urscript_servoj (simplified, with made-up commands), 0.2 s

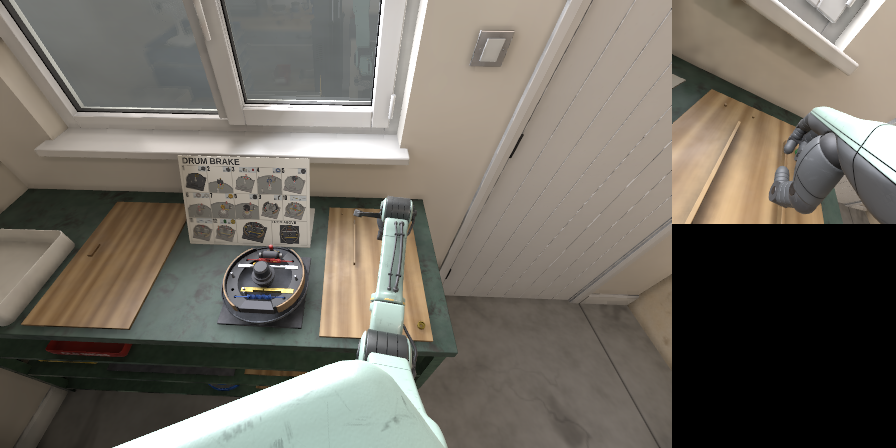R joints -60 32 77 -1 -70 8, 424 624 62, -4 6 -100, 60 80 2, 13, tips 22 34 128, 23 79 131, 8 53 89, -13 49 80. Torso joints 625. Base. Head 70 48. Camera 57 75 804, 23 63 -74, 94 -34 0
servoj([-1.0399, 0.5507, 1.3474, -0.0192, -1.2251, 0.1338])
rq_move(227)
set_thumb([0.022, 0.034, 0.128])
set_index([0.023, 0.079, 0.131])
set_middle([0.008, 0.053, 0.089])
set_ring([-0.013, 0.049, 0.080])
set_torso([0.625])
set_base([0.000, 0.000, 0.0000])
set_head([1.2223, 0.8371])

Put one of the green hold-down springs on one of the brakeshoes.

servoj([-1.0058, 0.6572, 1.1401, -0.0533, -1.1338, 0.1267])
rq_move(226)
set_index([0.023, 0.078, 0.130])
set_base([0.000, 0.000, -0.0003])
